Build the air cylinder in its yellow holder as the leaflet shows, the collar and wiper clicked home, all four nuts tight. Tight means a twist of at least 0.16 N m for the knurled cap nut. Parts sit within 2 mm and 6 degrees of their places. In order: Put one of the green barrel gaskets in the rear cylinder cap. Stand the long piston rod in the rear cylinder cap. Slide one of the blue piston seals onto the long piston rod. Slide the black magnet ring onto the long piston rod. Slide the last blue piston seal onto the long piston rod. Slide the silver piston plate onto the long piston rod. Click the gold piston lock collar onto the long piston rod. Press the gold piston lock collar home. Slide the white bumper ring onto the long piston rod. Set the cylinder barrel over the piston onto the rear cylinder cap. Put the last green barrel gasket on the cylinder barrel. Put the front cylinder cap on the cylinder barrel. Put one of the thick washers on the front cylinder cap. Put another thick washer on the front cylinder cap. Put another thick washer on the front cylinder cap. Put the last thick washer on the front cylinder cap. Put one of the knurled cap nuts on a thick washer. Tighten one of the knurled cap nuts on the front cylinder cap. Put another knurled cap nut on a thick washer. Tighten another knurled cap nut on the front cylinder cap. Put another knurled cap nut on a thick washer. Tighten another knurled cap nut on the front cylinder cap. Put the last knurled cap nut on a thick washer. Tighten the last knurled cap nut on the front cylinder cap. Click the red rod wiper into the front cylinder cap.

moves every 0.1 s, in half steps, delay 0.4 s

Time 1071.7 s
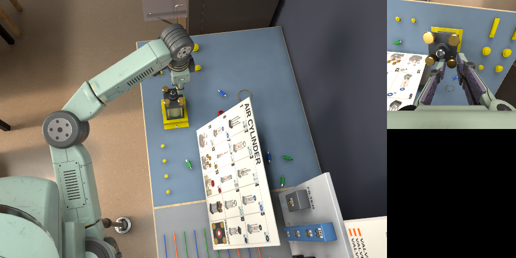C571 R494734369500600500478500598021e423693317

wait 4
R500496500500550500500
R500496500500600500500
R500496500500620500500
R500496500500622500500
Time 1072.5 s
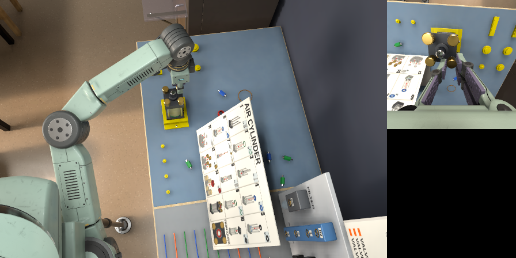C571 R494734369500600500481500598019e423693317

R500496500499622499500
R500496500499624499500
R500496500501622499500
R500496500501624499500e499498499
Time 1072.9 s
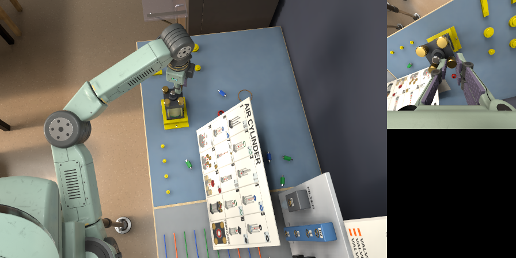C571 R494734369500600500556500583019e423696318

R500496500501622499500
R500496500500624500500
R500496500500624500500
R501496499499614499500e497490494
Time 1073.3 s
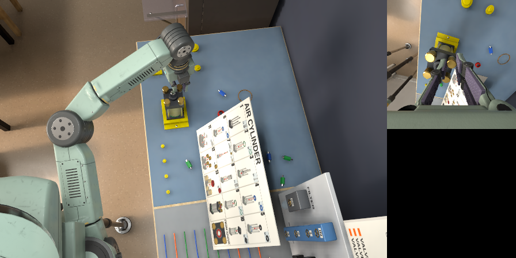C571 R494734369500600500598500520019e424698319

R501496499499574499500
R501496499500528500515
R500496500500506500505
hold
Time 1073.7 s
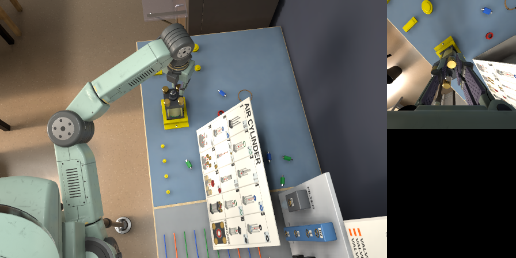C571 R494734370500600500577500437019e424698319

hold
R500500500500490500500
R500490500500448500500
R500480500500404500500
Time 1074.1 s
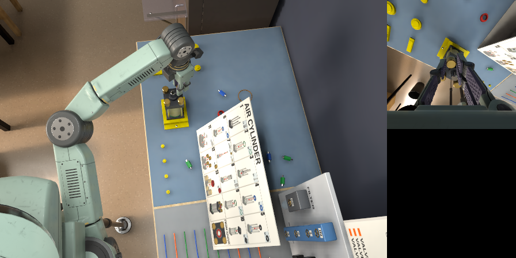C571 R494733369500600500561500421025e424697319

R500474500500384500500
R500476500500378500500
R500484500500374500500
R500494500500374500500e500494497
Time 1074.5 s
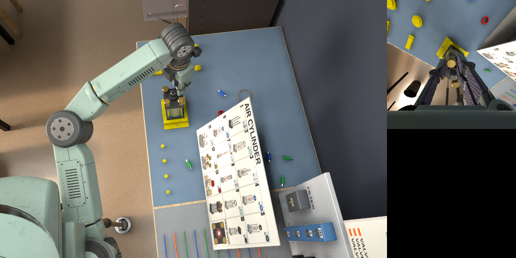C571 R494732370500600500579500439024e424695318

R500500500500376500500
R500500500499376501500e500502500
R499500499499374501500e501500501
R500500500500374500500e500502500
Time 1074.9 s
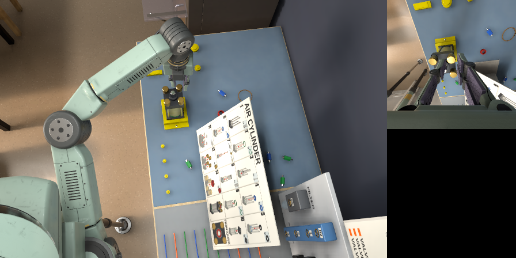C571 R494728369500600500598500522024e425691317

R500500500500374500500e500500500
R500502500500384500500
R500522500500426500500
R500540500500472500500e489520506
